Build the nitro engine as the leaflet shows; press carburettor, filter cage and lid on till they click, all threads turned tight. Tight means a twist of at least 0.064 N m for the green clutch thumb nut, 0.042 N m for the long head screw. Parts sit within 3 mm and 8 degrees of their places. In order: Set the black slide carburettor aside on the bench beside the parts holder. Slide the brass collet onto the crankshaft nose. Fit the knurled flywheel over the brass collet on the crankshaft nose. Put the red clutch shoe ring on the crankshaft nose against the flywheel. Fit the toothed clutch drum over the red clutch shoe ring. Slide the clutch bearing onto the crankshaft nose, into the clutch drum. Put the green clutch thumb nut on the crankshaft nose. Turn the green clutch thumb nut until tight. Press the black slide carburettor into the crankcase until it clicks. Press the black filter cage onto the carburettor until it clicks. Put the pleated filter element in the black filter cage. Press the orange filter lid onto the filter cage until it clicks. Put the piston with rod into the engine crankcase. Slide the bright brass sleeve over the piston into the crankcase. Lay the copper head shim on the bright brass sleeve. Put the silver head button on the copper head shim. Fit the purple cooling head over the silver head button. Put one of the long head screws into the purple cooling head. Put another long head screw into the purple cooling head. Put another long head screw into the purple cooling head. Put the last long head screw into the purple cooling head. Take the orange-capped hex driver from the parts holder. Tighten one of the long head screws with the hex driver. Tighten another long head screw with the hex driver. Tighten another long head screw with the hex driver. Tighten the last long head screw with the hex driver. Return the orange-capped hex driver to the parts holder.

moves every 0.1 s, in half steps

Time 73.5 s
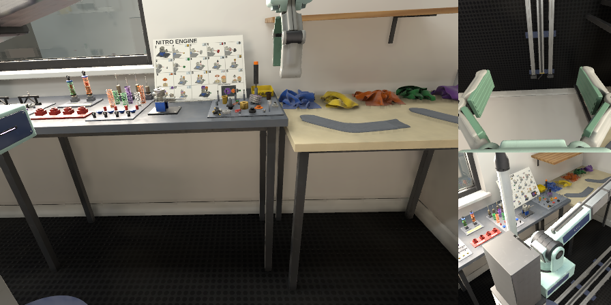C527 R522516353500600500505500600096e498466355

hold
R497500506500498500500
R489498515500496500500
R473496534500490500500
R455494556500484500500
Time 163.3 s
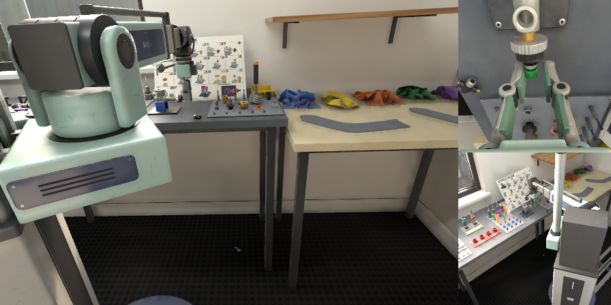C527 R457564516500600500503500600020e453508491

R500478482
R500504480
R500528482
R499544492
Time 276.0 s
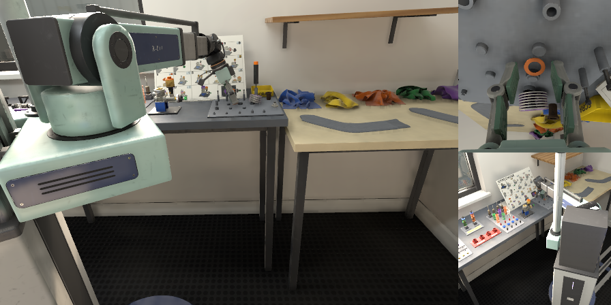C527 R503570525536593500485506599039e475516501

hold
hold
hold
R500500500500500500484
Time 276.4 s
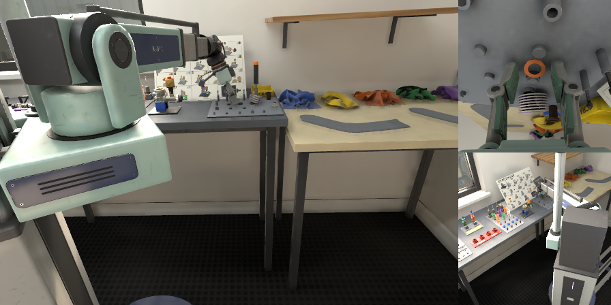C527 R503571525536593500485506599040e475517501

hold
hold
hold
hold
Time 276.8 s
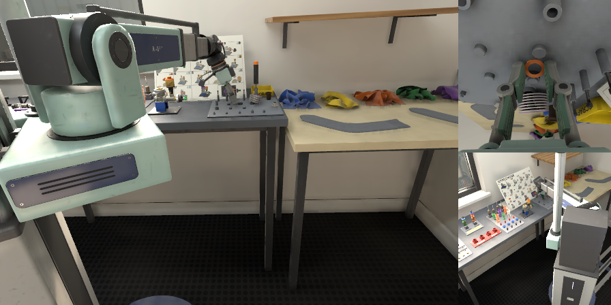C527 R503571525536593500485506599024e475517501

hold
R498498500500500500514
R498496500500502500500
R500496500501506506500
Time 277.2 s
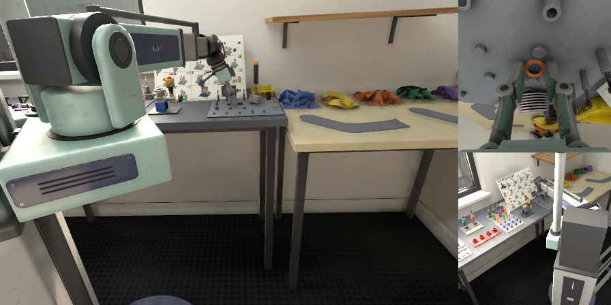C527 R503571525536593500486506599031e475516501

R504498500503510512500
R508500499506516520500
R510500501508520523500
R510502499508520521500
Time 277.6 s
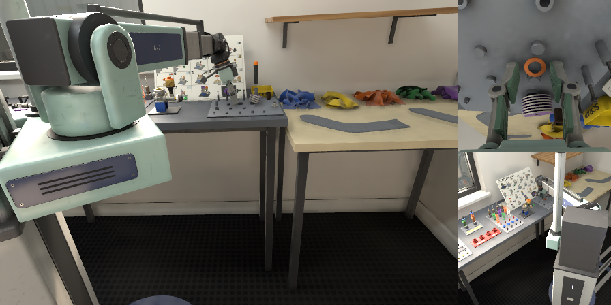C527 R504571525527596500493502600037e479515502

R508506501505514516500
R504506500503508510500
R502506500
hold
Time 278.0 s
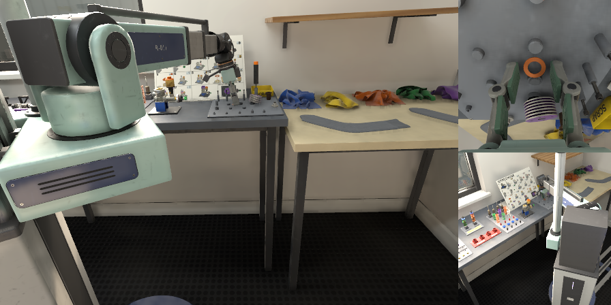C527 R505572525522598500498500600037e484515502

hold
hold
R500500500500500500486
hold
hold
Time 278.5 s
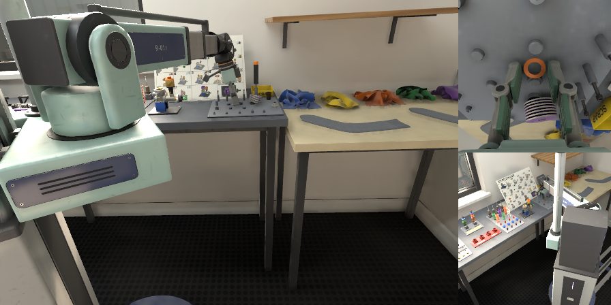C527 R505572525522598500498500600026e484515502

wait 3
R500498500
R500492500
R496482500
R488468499500500502500
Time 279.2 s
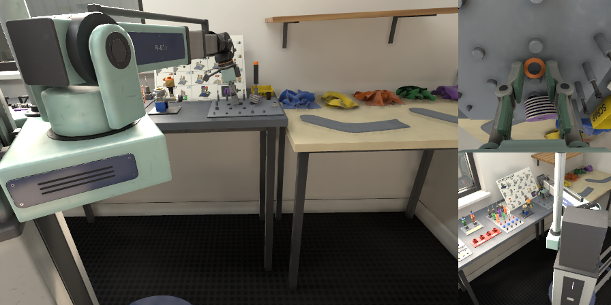C527 R505571525522598500498500600026e484514502

R465452495500502504500
R441438493501502508500
R411428488501502512500
R386420486501502514500
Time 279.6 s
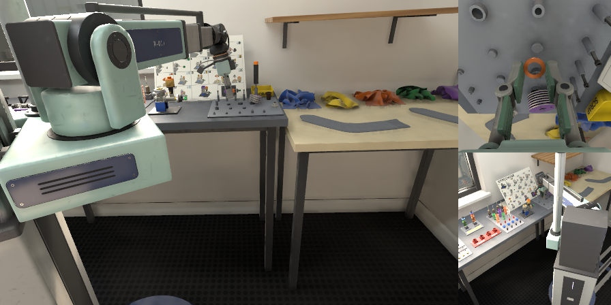C527 R497563524519598501499500600026e479507500

R368418481499502516500
R360416480500502518500
R356416480500502518500
R354416481500502518500
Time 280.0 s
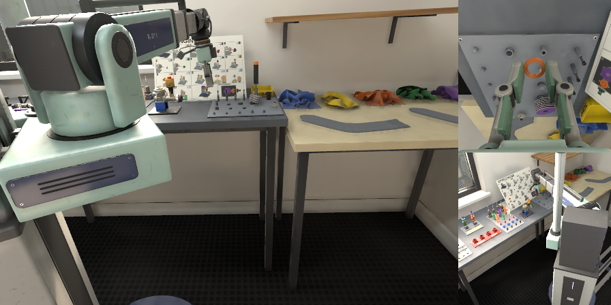C527 R477550522510599501500499600026e465495497

R354416481500502518500
R356416480500502518500
R356418480500502520500
R358422480500502520500
